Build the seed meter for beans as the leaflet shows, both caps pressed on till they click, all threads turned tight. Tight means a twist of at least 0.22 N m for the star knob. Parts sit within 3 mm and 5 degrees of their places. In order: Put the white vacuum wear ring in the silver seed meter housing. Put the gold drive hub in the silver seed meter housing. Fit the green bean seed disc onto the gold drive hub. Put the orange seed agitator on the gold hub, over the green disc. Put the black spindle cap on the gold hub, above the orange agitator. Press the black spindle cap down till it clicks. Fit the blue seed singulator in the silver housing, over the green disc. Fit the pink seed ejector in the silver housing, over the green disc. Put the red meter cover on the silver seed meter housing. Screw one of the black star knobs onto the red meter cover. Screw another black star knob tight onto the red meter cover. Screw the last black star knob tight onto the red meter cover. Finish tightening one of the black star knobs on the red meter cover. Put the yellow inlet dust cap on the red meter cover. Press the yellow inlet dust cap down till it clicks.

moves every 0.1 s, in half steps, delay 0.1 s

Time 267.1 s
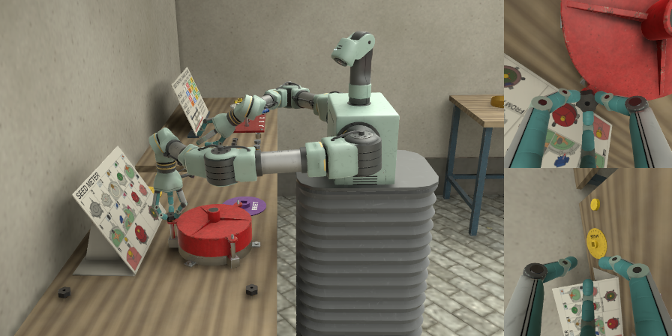C522 R448657710422558525532571437038t500473647i523514646m477513646e535627752 L430687613500600500583500444026t500520645i519490646m482490646e479628561

L505496499500660500500t500478488i471516480m531517478
L505494499500662500500t500483491i476513485m526514483
L505494499500662500500t500480490i472515482m529516480
L505494499500662500500t500477487i469517478m532518476
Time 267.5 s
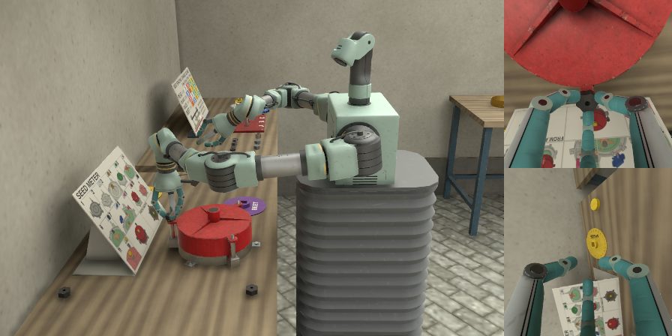C522 R448657710422558525532571437038t500473647i523514646m477513646e535627752 L430687613500600500516500401025t500520645i518489645m482490646e480632562

L505494499500662500500t500474485i467519474m536519472
L505494499500660500500i467519475
L505494499498660499500t500475485
L505494499498662499500m535518473
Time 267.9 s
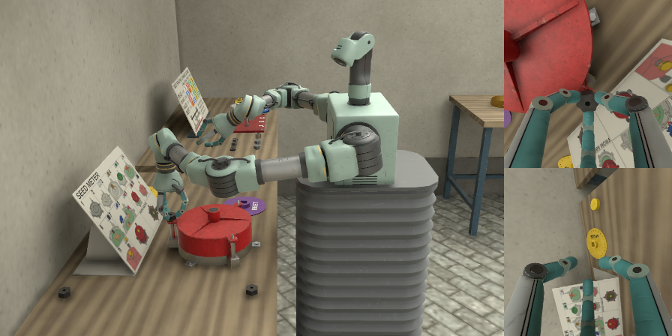C522 R448658710422558525532571437038t500473647i523514646m477513646e535627753 L430687613500600500438500422025t500520645i518490645m482490646e480636563

L505494499500662500500
L505494499500662500500
L505494499500662500500
L505494499500662500500
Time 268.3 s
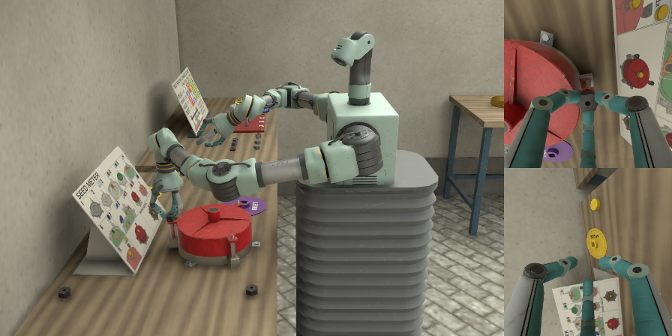C522 R448657710422558525532571437038t500473647i523514646m477513646e535627753 L430687613500600500400500493025t500520645i518490645m482490646e481640565

L506494497500654500500t500480490i474514483m528515482
L506494497500616500500t500493497i490505495m510506495
L506494497500572500500t500501500i500499500m499500500
Lt500502500i501499500m498499500
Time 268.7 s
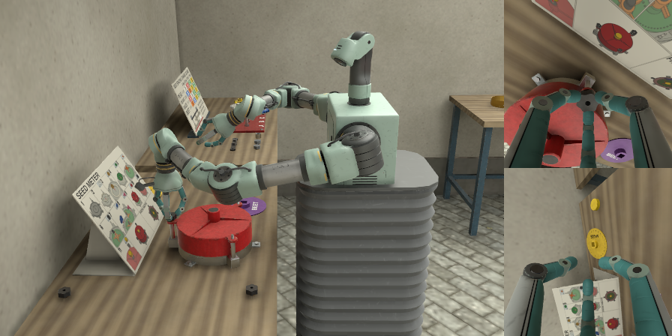C522 R448657710422558525532571437038t500473647i523514646m477513646e535627752 L430687613500600500422500562027t500521645i519490646m481491646e482642566

Lt500502500i502498500m498498500
Lt500502500i503499500m498498500
Lt500502499i502499500m498498500
hold
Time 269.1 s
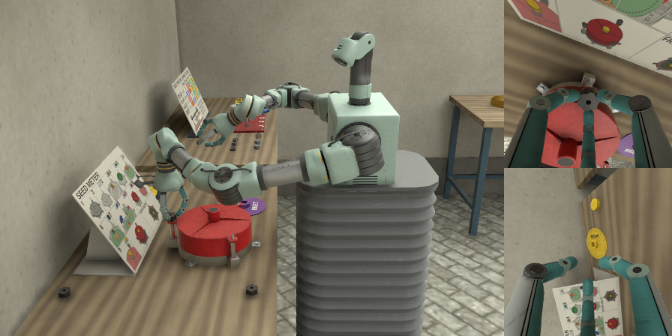C522 R448657710422558525532571437038t500473647i523514646m477513646e535627752 L430687613500600500428500569033t500525646i522488646m479489646e482642566

hold
Lt500504501i504497500m495497500
Lt500505501i505497500m495496500
Lt500505501
Lt500503501i503498501
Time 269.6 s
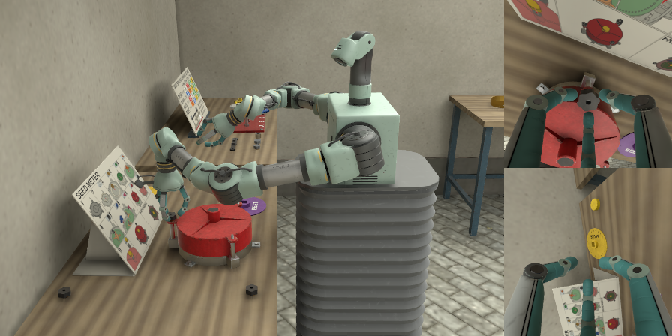C522 R448657710422558525532571437038t500473647i523514646m477513646e535627752 L430687613500600500428500569043t500530646i526486646m474485646e482642566

L504494498
L504480498
L504462498
L504438498
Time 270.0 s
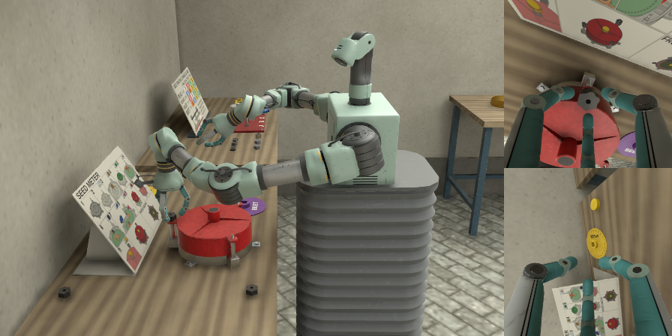C522 R448657710422558525532571437038t500473647i523514646m477513646e535627752 L430685613500600500428500569048t500532646i528484647m473484646e481641566

L504424498
L504434498
hold
hold
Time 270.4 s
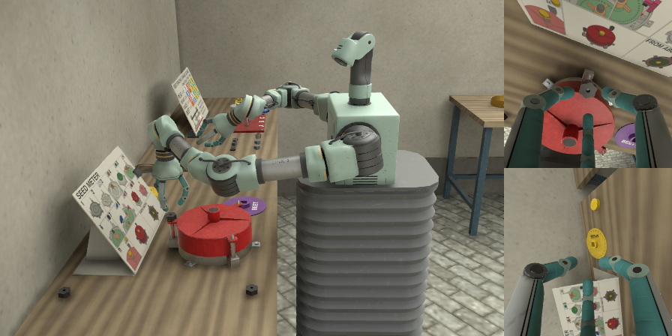C522 R448657710422558525532571437038t500473647i523514646m477513646e535627752 L430676613500600500428500569048t500532646i528484647m473484646e480635566

hold
hold
hold
L504500477502496508500e504524477
L504504454505494519500e507542439
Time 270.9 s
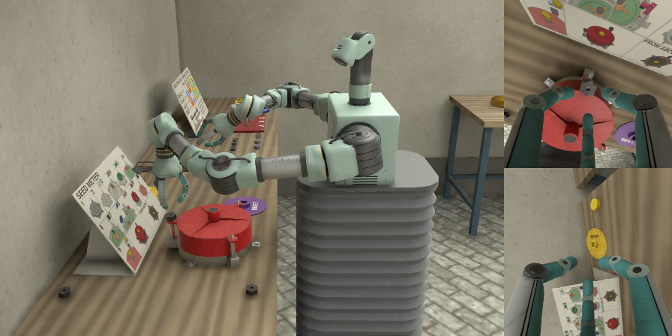C522 R448657710422558525532571437038t500473647i523514646m477513646e535627752 L430675613500600500427500569048t500532646i528484647m473484646e480634566

L504510424510488531500
L507514403511486541500
L511518393513484546500
L516518392512482548500
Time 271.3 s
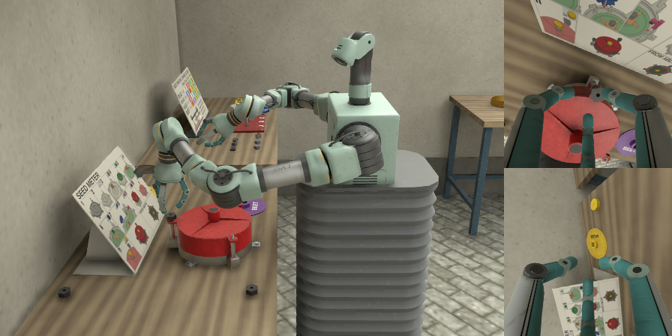C522 R448657710422558525532571437038t500473647i523514646m477513646e535627752 L430677603485599504425486565048t500532646i528484647m473484646e483644548

L521518395511482550500
L525518399511482550500e573592389
L530520404510482552500e582592397
L532520408508482551500e589590406
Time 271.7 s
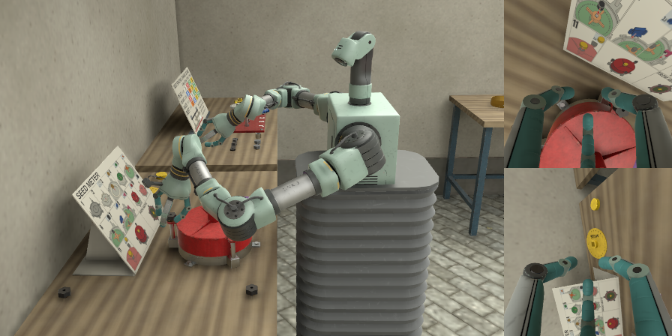C522 R448657710422558525532571437038t500473647i523514646m477513646e535627753 L432680588460591506426463556048t500532646i528484647m473484646e493658529

L536520410508482551500e595582411
L540520414506482550500
L545520417505482551500
L551522419504482549500
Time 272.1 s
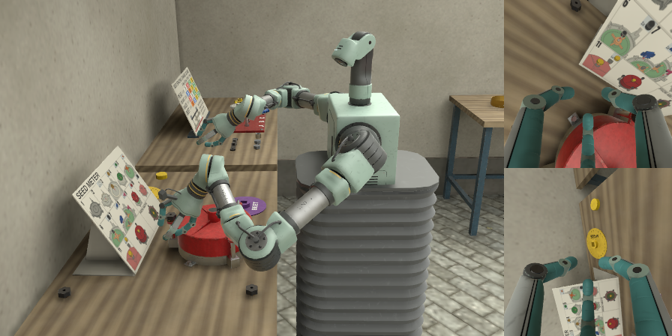C522 R448657710422558525532571437038t500473647i523514646m477513646e535627752 L436683574437577505433442547048t500532646i528484647m473484646e508669516

L567524416504480537500
L579524411504478521500e605528426
L583522419505478496500
L580520428505478475500
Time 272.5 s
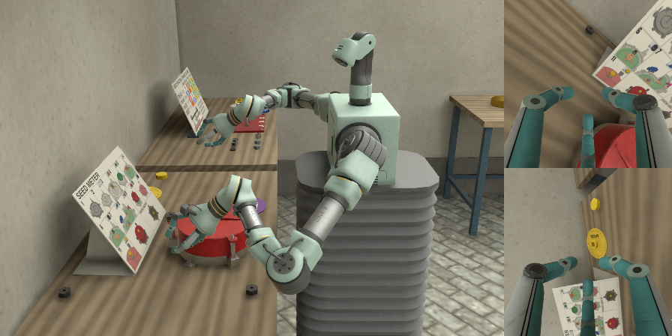C522 R448657710422558525532571437038t500473647i523514646m477513646e535627752 L445687562423564499441430539048t500532646i528484647m473484646e524675504

L577518443507480460500
L574516452506482453500
L577516459508482449500
L581514463509482448500
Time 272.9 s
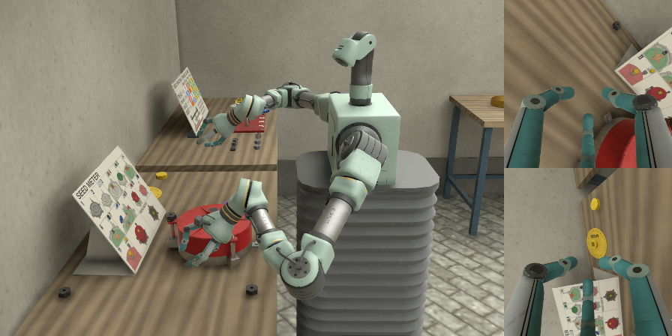C522 R448657710422558525532571437038t500473647i523514646m477513646e535627752 L457690553437577495425441530048t500532646i528484647m473484646e526670498

L586516466509482448500
L590516471509482448500
L593516475511482449500
L597516480511482449500
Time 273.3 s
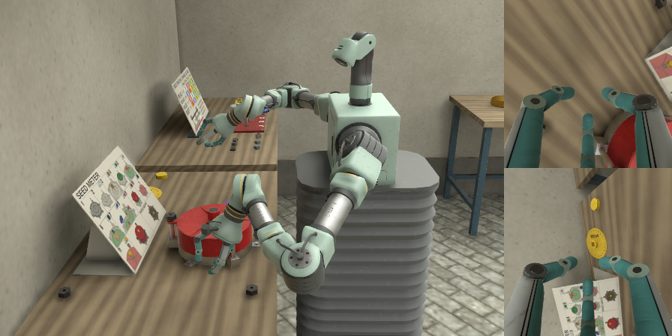C522 R448657710422558525532571437038t500473647i523514646m477513646e535627752 L470693548460591494410462520048t500532646i528484647m473484646e526660492

L602516483511482449500
L605516486511482449500
L597514491510484455500e518470476
L582512494508488461500e517482482
